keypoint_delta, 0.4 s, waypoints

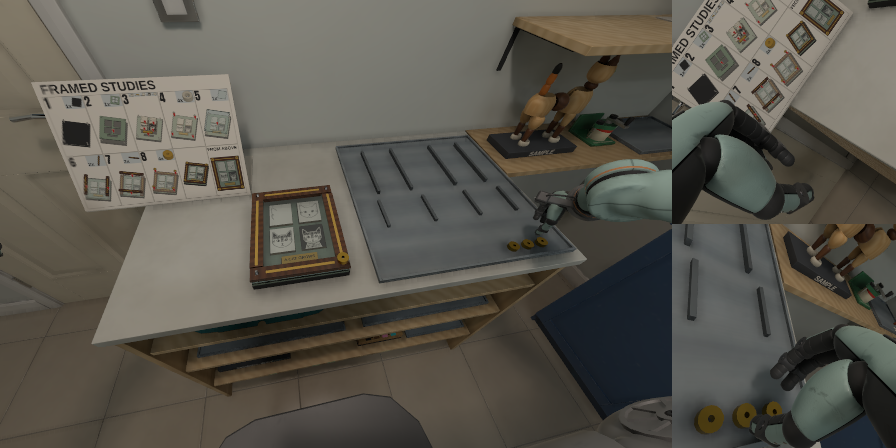R 464 423 369, -1 100 -1, 51 1 86, 33, tips 13 17 104, 20 62 105, 5 62 105. L -509 336 201, 0 100 0, -5 0 -100, 11, tips 13 -23 104, 13 -56 105, 6 -36 62. Base. Head -12 42. Camera 514, 2 76 65, 100 -3 0

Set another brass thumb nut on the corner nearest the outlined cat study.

R558531510494500497505500501t500499500i500500500m500500500 L500500500501500504500500495t500500500i500500500m500500500 B500500500
